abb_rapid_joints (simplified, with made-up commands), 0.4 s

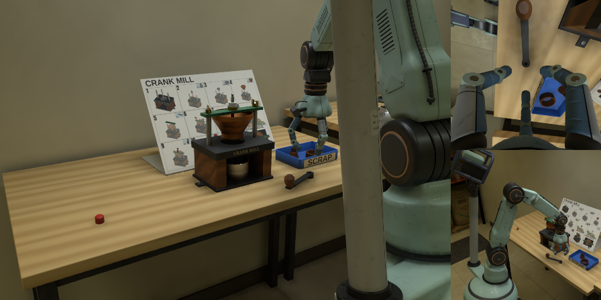R joints 18 7 117 5 45 -6, 366 -120 94, 0 0 -100, 96 -26 0, 55, tips 0 -36 146, 30 18 146, -31 18 147. Torso joints 150. Base. Camera -423 622 431, 82 -48 -31, -51 -86 -1
MoveAbsJ [18.1,6.6,117.5,5.1,45.2,-6.0], v10, fine, tool0;
g_MoveTo 54.9;
Set_thumb [0.0,-35.8,146.4];
Set_index [30.5,17.9,146.1];
Set_middle [-30.5,17.5,146.8];
Set_torso [150.4];
Set_base [0.0,0.0,0.0];

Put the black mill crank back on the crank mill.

MoveAbsJ [17.8,10.2,119.7,5.8,38.9,-6.7], v100, fine, tool0;
g_MoveTo 55.2;
Set_thumb [0.0,-36.0,146.5];
Set_index [30.8,18.2,146.2];
Set_middle [-31.3,17.8,146.1];
Set_base [0.0,-0.2,0.0];
